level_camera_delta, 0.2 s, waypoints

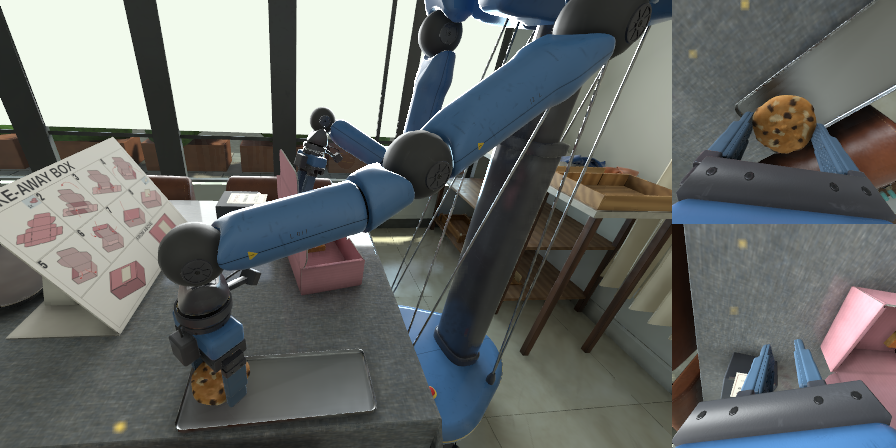R -83 382 890, -25 95 -19, 62 0 -79, 30. L -152 438 300, 0 100 0, 79 0 -61, 82. Base. Camera 489, 3 48 88, 100 -7 0

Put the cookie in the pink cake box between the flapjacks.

R500462500500500500500 L500462500500500500498 B500500500
